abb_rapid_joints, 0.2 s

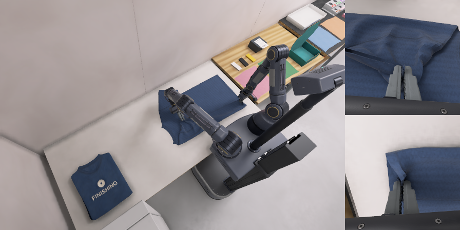R joints -2 42 -25 131 -38 4 21, 311 -271 28, 0 0 -100, 0 100 0, 3. L joints 11 77 5 56 -24 101 10, 437 234 36, -80 0 -60, 0 100 0, 4. Torso joints 573. Base. Camera -42 714 1355, 37 -29 -88, -56 -83 4
T_ROB_R: MoveAbsJ [-2.2,42.1,-25.1,131.4,-37.7,4.4,21.2], vmax, fine, tool0;
T_ROB_R: g_MoveTo 3.1;
T_ROB_L: MoveAbsJ [11.0,76.6,5.4,56.0,-23.6,101.0,10.0], vmax, fine, tool0;
T_ROB_L: g_MoveTo 4.1;
Set_torso [573.2];
Set_base [0.0,0.0,0.0];

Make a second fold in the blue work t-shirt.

T_ROB_R: MoveAbsJ [-1.1,42.5,-23.0,129.0,-37.1,6.7,21.0], vmax, fine, tool0;
T_ROB_R: g_MoveTo 0.2;
T_ROB_L: MoveAbsJ [10.8,79.0,5.2,51.6,-23.5,103.8,9.1], vmax, fine, tool0;
T_ROB_L: g_MoveTo 0.6;
Set_base [0.1,-0.1,0.0];
